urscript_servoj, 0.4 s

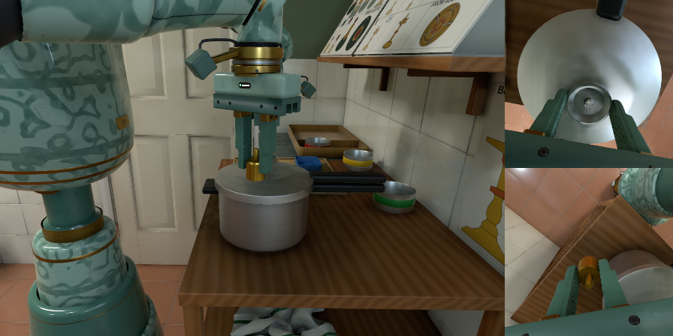R joints 65 48 -69 111 113 -119 -135, 419 -225 1067, 1 -1 -100, -81 58 -1, 26. L joints 89 2 -110 78 -113 83 -128, 441 -27 1015, 0 0 -100, 0 -100 0, 53. Torso joints 468. Base. Camera 415 -646 1207, 0 94 -33, 100 0 1
servoj([1.1374, 0.8296, -1.2099, 1.9295, 1.9687, -2.0771, -2.3584]) # right
rq_move(195) # right
servoj([1.5588, 0.0427, -1.9171, 1.3620, -1.9647, 1.4476, -2.2354]) # left
rq_move(132) # left
set_torso([0.468])
set_base([0.000, 0.000, 0.0000])

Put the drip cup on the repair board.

rq_move(255) # right
servoj([1.6069, 0.0538, -1.9008, 1.3926, -1.9419, 1.4806, -2.2424]) # left
rq_move(145) # left
